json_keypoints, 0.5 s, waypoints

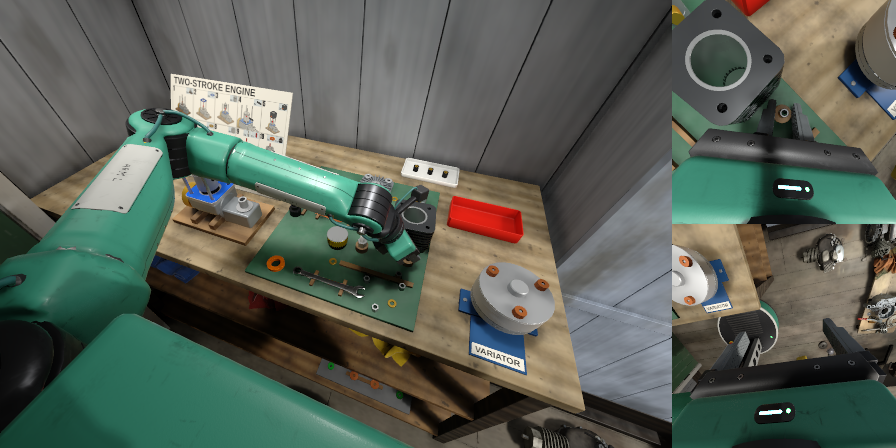R 397 -424 253, 0 0 -100, 0 -100 0, 110. L 550 10 48, 35 -46 -82, -79 -61 0, 24. Base. Head 22 46. Camera 129 28 549, 64 26 -73, 37 -93 0
{"right": {"points": [397.4, -424.3, 373.3, 397.2, -359.1, 253.4, 397.2, -489.1, 253.2]}, "left": {"points": [507.4, 64.9, 146.4, 532.3, -3.1, 48.3, 566.9, 23.5, 48.3]}, "base": [0.0, 0.0, 0.000], "head": [0.381, 0.810]}

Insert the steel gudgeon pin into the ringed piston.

{"right": {"points": [397.2, -423.3, 373.8, 397.2, -358.2, 253.9, 397.2, -488.2, 253.7]}, "left": {"points": [508.3, 64.7, 145.6, 539.7, 1.7, 47.5, 561.2, 18.3, 47.5]}, "base": [-0.1, -0.2, 0.000], "head": [0.379, 0.810]}
